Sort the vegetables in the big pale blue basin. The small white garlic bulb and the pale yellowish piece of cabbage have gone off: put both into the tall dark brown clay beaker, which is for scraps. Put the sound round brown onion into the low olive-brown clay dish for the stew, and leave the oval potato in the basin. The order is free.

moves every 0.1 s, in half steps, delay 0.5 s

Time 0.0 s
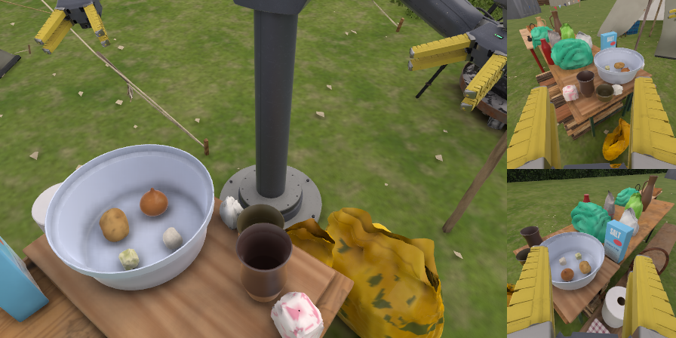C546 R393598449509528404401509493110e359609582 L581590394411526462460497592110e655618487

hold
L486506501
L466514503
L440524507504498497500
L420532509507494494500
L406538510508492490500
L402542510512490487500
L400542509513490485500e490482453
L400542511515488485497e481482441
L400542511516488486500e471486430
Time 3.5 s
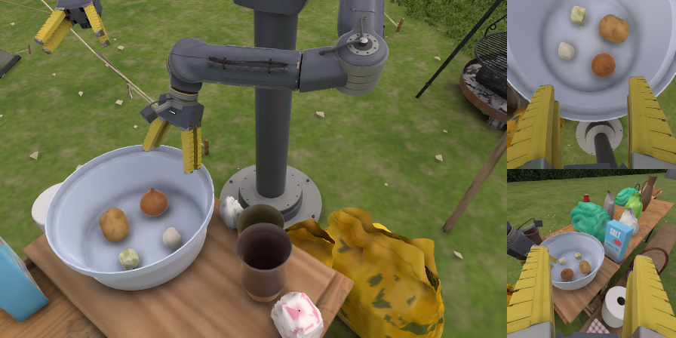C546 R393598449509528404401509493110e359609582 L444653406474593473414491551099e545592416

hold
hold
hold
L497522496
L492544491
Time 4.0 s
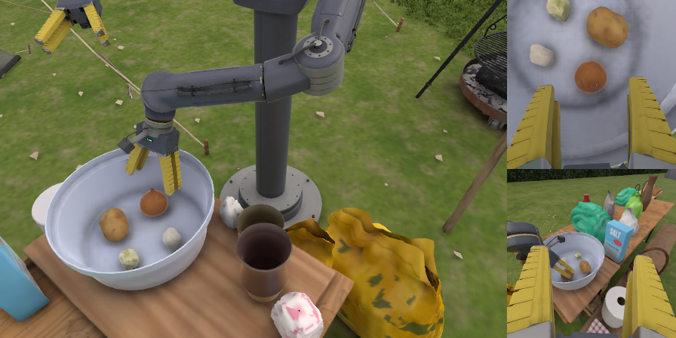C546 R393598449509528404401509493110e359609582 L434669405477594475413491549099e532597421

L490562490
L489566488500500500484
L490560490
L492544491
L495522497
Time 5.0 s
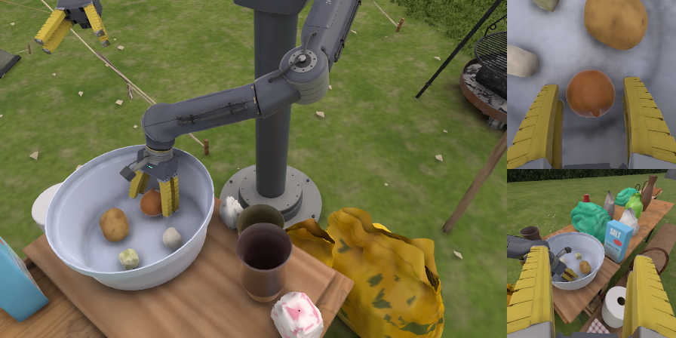C546 R393598449509528404401509493110e359609582 L431687401477594476413491549084e527608428

hold
L500498500
L504482499500500500493
L505458497500500500504
L509432496
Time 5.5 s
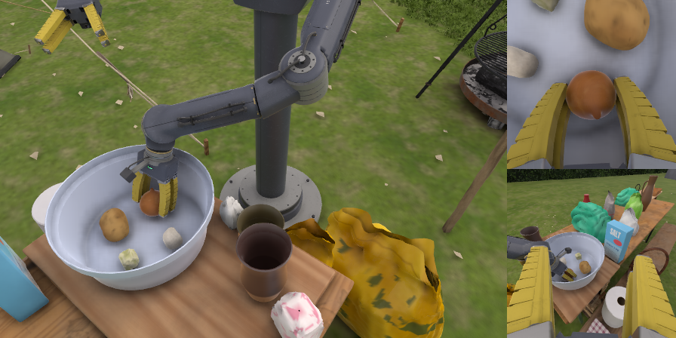C546 R393598449509528404401509493110e359609582 L431687401476594475413491549065e527608428

L509420496500500500500
L509426496
L508444498
L504470499
hold
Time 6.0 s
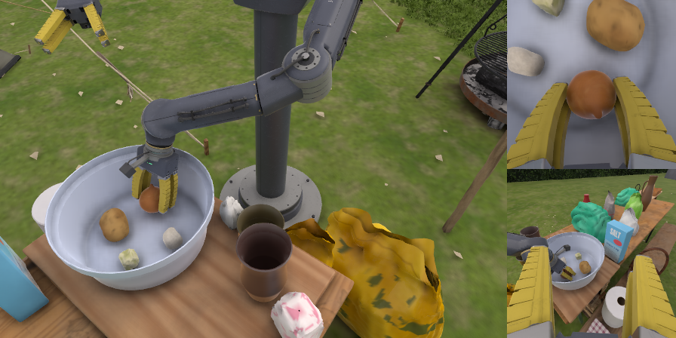C546 R393598449509528404401510493110e359609582 L432679401476594475413491549065e529603425

hold
hold
hold
hold
L502474500
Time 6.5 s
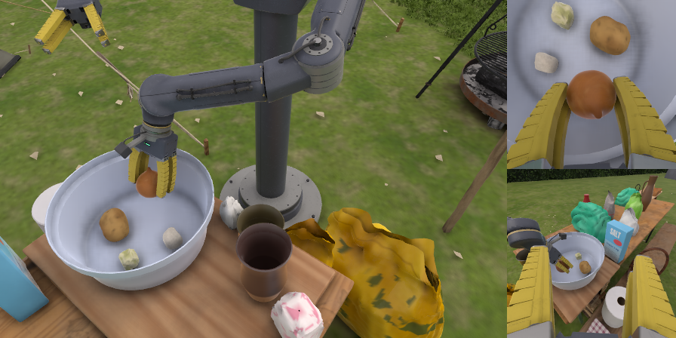C546 R393598449509528404401509493110e359609582 L434667400476594475413491549065e532596421

L504448499
L519422492
L538416488502498498500
L567424478501496496500
L586444472501496494500
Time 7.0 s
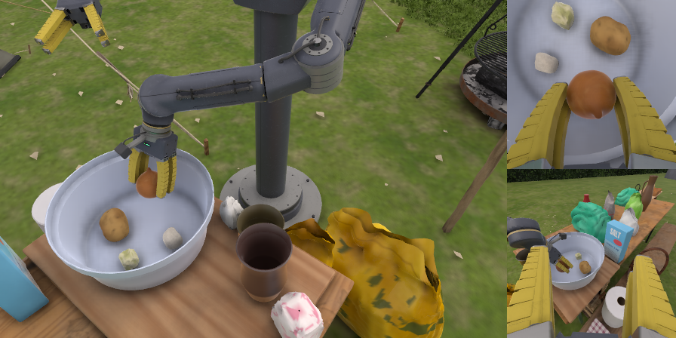C546 R393598449509528404401510493110e359609582 L434666400476594475413491549065e532595420

L601466466
L607482465503498495500
L609494465503496495500
L609498463501496494500
L609502465501496494500
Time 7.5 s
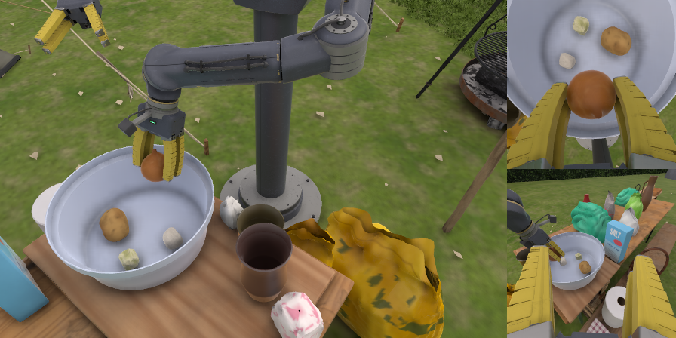C546 R393598449509528404401510493110e359609582 L446647396479594474412493547065e545582414

L607506465501496494500
L603520466501496496500
L599536467501496496500
L586558472501496496500
L569576477499496496500
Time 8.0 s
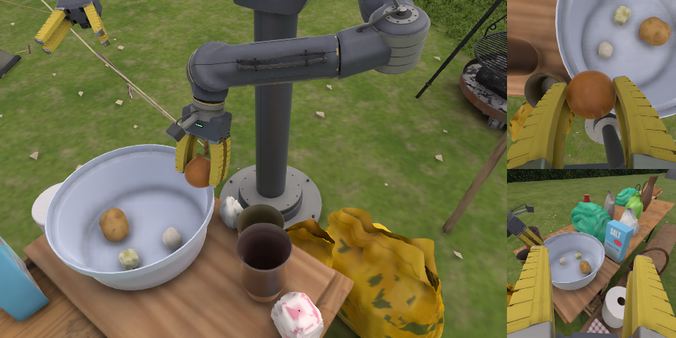C546 R393598449509528404401510493110e359609582 L475645387483595475411496545065e570578411

L544586485499498496500
L523584493
L508568498
L502548500
L500524500
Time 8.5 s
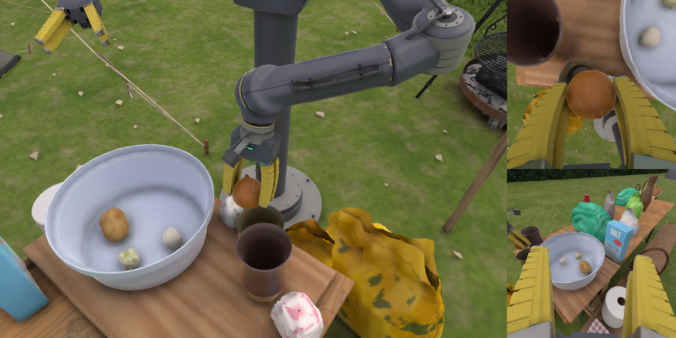C546 R393598449509528404401510493110e359609582 L498657379488596475409499542065e588583414

hold
hold
L500498500500500500510
hold
hold
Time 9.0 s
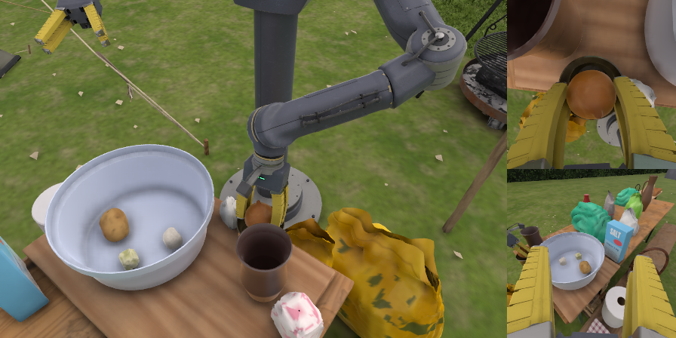C546 R393598449509528404401509493110e359609582 L501673378489596475409500541065e588592416

hold
hold
hold
L500498500
L500476500
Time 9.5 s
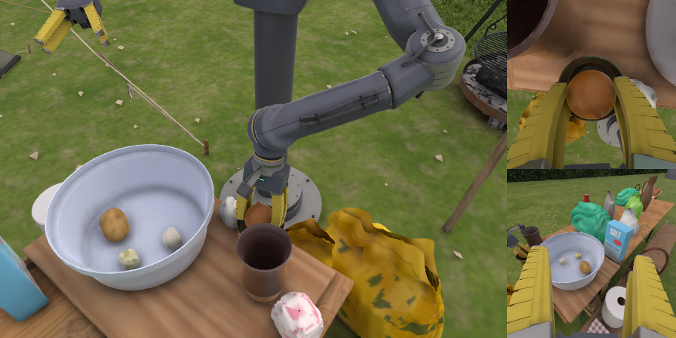C546 R393598449509528404401509493110e359609582 L501673378489596475409500541066e588592416

L498450500
L494420501500506500500
L484402501498514500500
L462400502498518502500
L438412507498522502497
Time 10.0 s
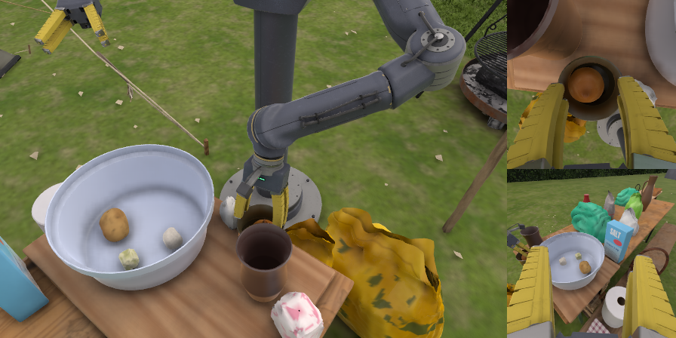C546 R393598449509528404401509493110e359609582 L501671378489596475409500541076e588591416

L412438510498524500500
L396464512498524500500
L388488511498524502500
L389506509496522503500
L393530508496522503500
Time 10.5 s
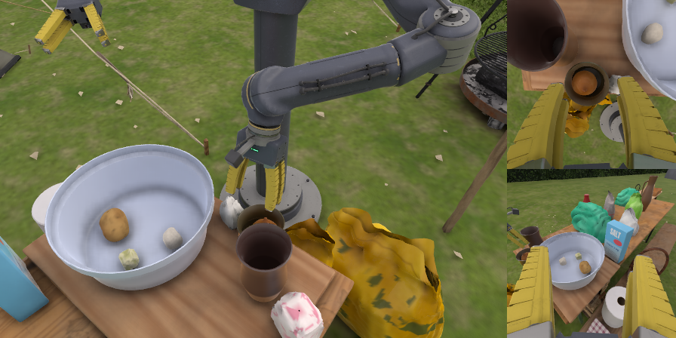C546 R393598449509528404401509493110e359609582 L494648379484596475415500552076e586578413

L401552505496524503500
L420574498496524503500
L437592493496522503497
L458604486498518502500
L472606485498514502500
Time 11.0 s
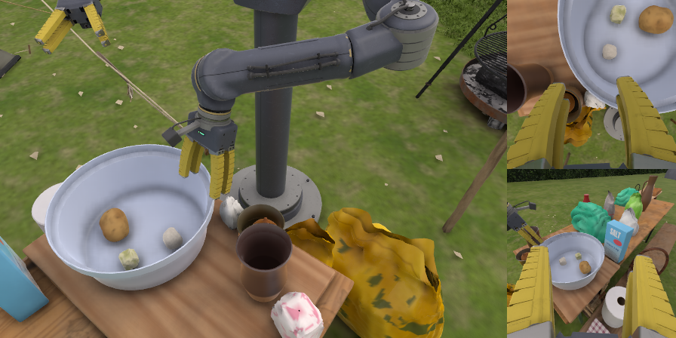C546 R393598449509528404401509493110e359609582 L465645381478595477428500569073e562578411

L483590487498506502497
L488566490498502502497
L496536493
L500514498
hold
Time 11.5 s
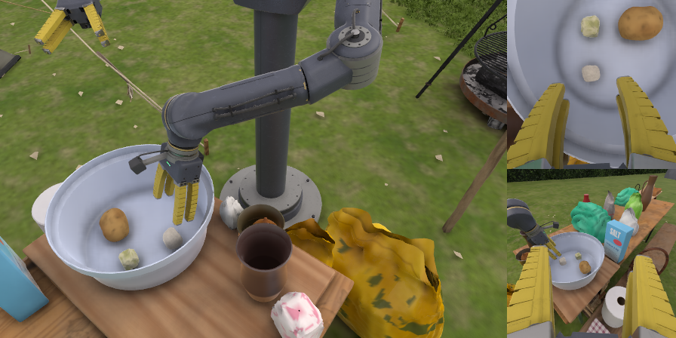C546 R393598449509528404401509493110e359609582 L450669379473594481442500581073e546593416

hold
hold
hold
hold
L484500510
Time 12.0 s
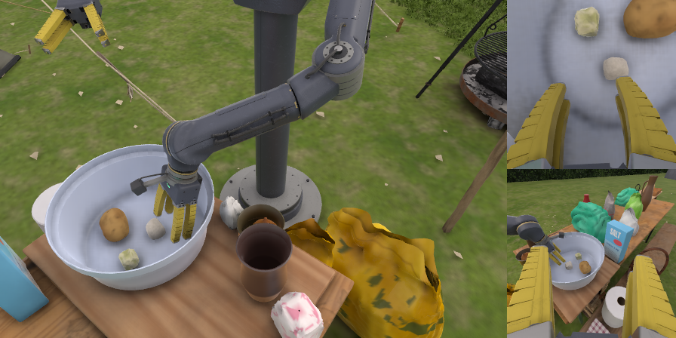C546 R393598449509528404401509493110e359609582 L448678378472594481443500582071e542599419

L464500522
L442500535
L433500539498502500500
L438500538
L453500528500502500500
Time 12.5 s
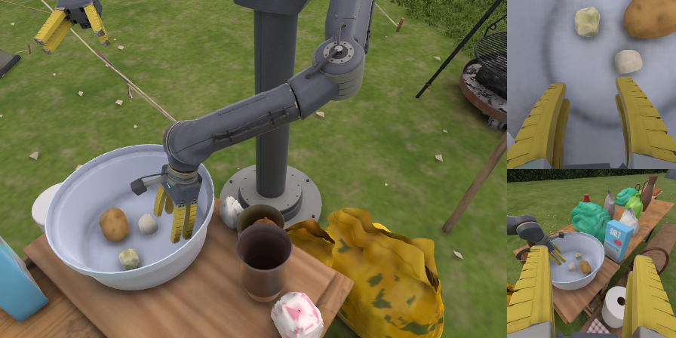C546 R393598449509528404401509493110e359609582 L447678379472594481442500582071e542599419

L475500516
hold
hold
L497514496
L493530495
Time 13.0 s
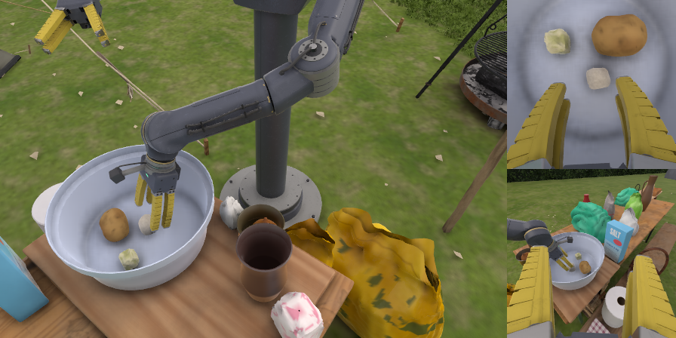C546 R393598449509528404401509493110e359609582 L433678387472594481443500582071e529599423

L489542496
L491544494500500500485
L491540496
L493530495
L498518498
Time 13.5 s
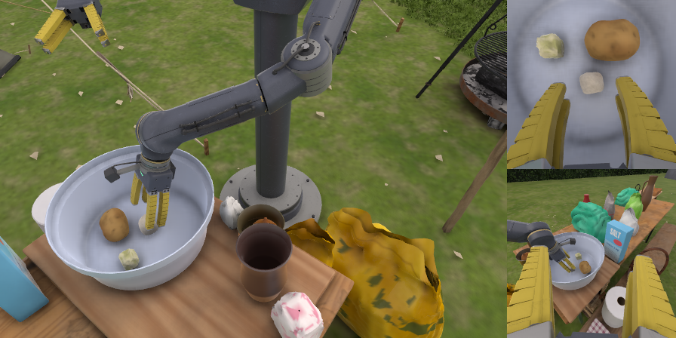C546 R393598449509528404401509493110e359609582 L431681388472594481444500583071e526601425

L500508500
hold
L500500498498500500471
hold
hold
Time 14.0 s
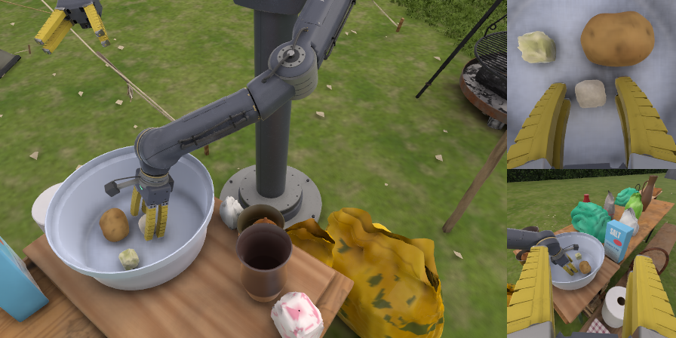C546 R393598449509528404401509493110e359609582 L429690387472594481444500583060e521606430

hold
L500500500
hold
L500498500
L502482500
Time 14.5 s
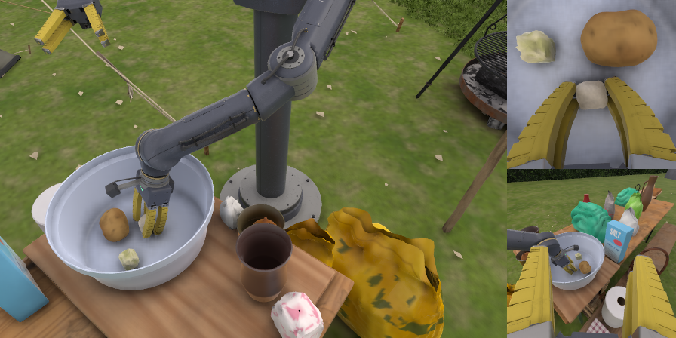C546 R393598449509528404401509493110e359609582 L429690386471594480444500583039e521606430

L505460497
L509434494
L511422496502500500500
L509426494
L507446496
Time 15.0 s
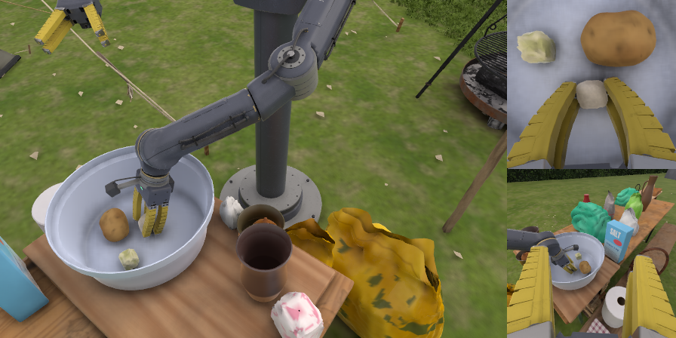C546 R393598449509528404401510493110e359609582 L429688386471594480444500583038e522605429

L504470499
hold
hold
hold
L500478500
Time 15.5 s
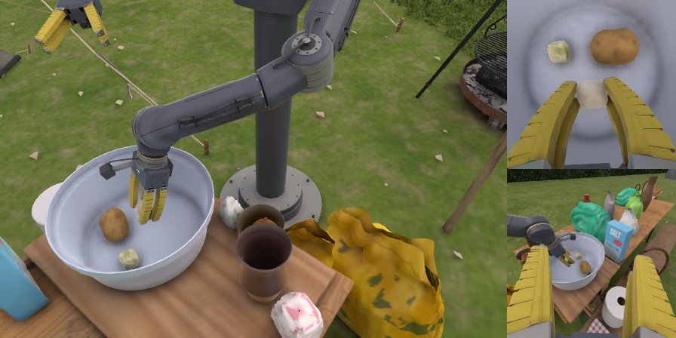C546 R393598449509528404401510493110e359609582 L431671385472594481444500583038e528595422

L504454497
L518430488500496500500
L537424480500492500500
L559428469500490500500
L576444462502488500500
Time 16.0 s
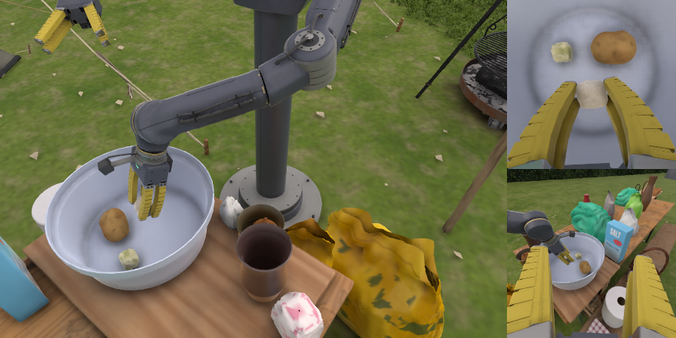C546 R393598449509528404401509493110e359609582 L431669385472594481444500583038e529594421

L587460455502486500500
L592472452502484500500
L592482450500484500500
L594488450500484498500
L594488452500486498500
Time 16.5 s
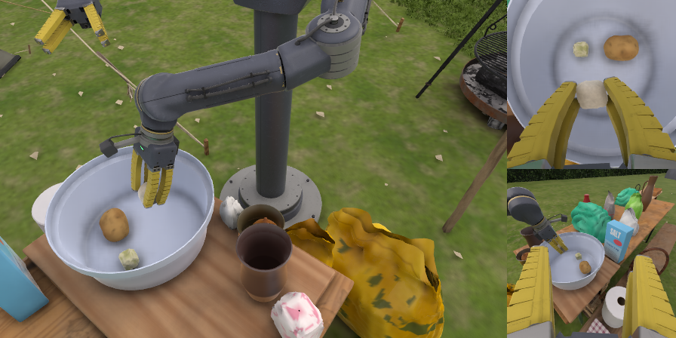C546 R393598449509528404401510493110e359609582 L443651379473594478438500578038e541582415

L594490452500486500500
L594492452500486500500
L594492450502484500500
L594494450502484500500
L594500452500486498500
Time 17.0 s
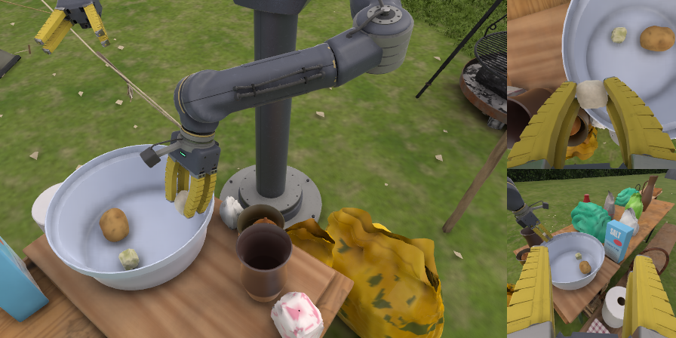C546 R393598449509528404401510493110e359609582 L468646366476594475427500569038e562578411

L585508458
L570514463500496500500
L546522476500498500500
L524528487
L507520496
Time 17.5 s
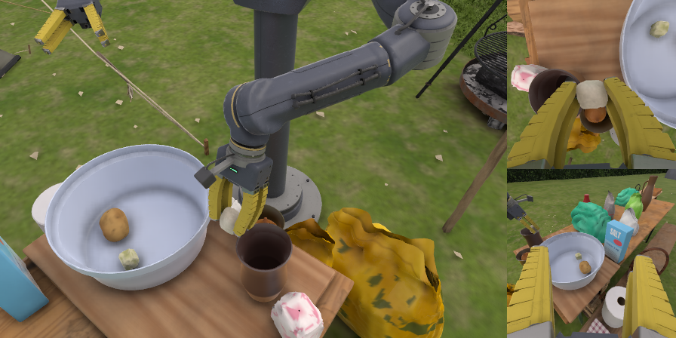C546 R393598449509528404401510493110e359609582 L492644353480594472419500559038e579577411

L502508498
hold
L500500500
L500500500500500500510
L500500500500500500509
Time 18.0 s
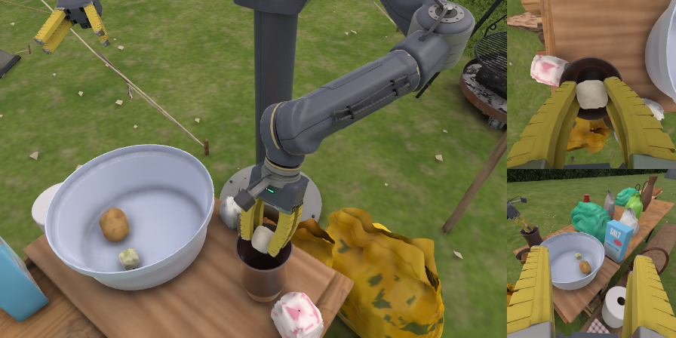C546 R393598449509528404401509493110e359609582 L503650348481594472418500557038e585579413

hold
hold
L498496502
L491482506
L478468511
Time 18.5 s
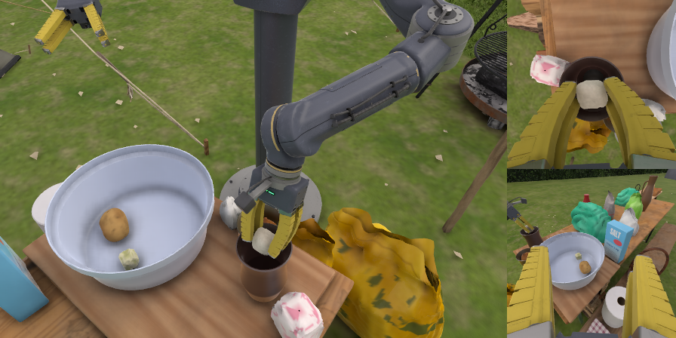C546 R393598449509528404401509493110e359609582 L503650347481594472418500557038e585579413

L450466525496504503500
L425476540495508505500
L410484548492512510500
L406490548490514512504
L404496549488514513500
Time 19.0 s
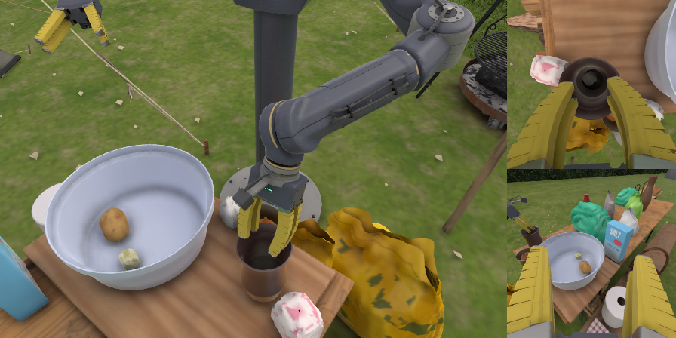C546 R393598449509528404401509493110e359609582 L501646349481594472418500557047e584577412

L404498547488514513506
L402506547488516513500
L405514543488516513500
L404526537488516513500
L405536526488514513504
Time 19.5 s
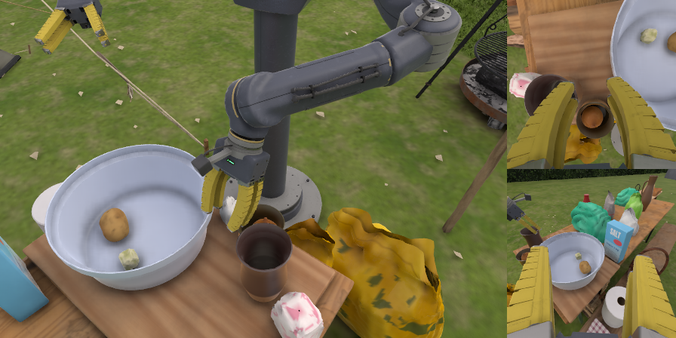C546 R393598449509528404401509493110e359609582 L479642360470590467424499565047e576579411

L409550515488514513500
L415560506488516513500
L425574495488516513500
L436580487488514513500
L444586479490510510500
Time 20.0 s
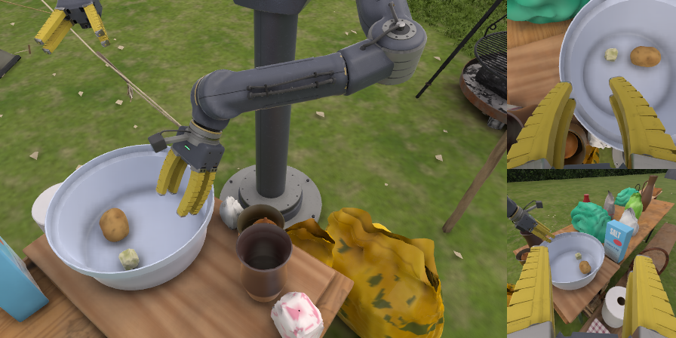C546 R393598449509528404401509493110e359609582 L453647370456582463434498575059e562588413

L453582473493506508503
L466572476
L477552480
L489528488498500500500
L497510495498500500503
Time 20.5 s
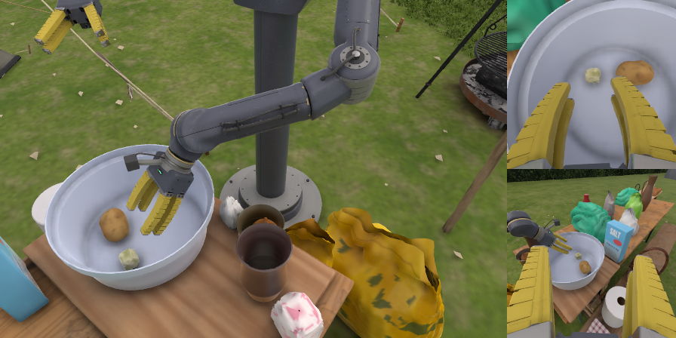C546 R393598449509528404401509493110e359609582 L434666369444574463444500583059e547604420

hold
hold
hold
hold
L493514495500500500497
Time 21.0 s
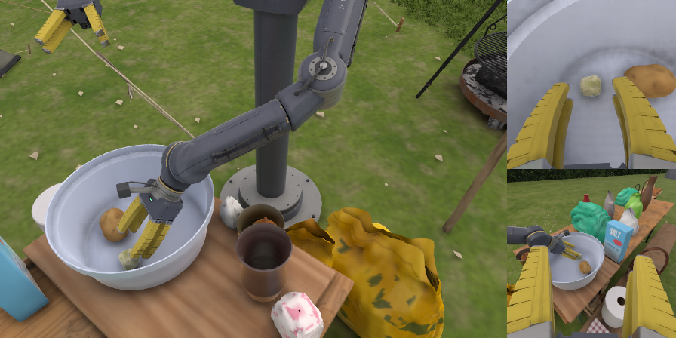C546 R393598449509528404401509493110e359609582 L428677365442572462446500584063e536610425

L486528491
L481538488
L480538484500498500490
L483536485
L483528489
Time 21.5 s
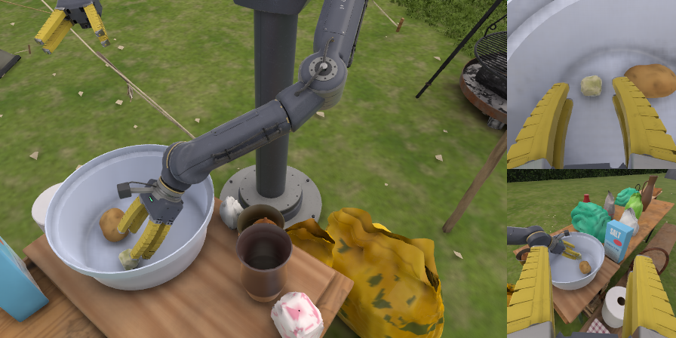C546 R393598449509528404401509493110e359609582 L428678365442572462446500584063e535610426

L492518493
hold
hold
L500498500498500500473
hold
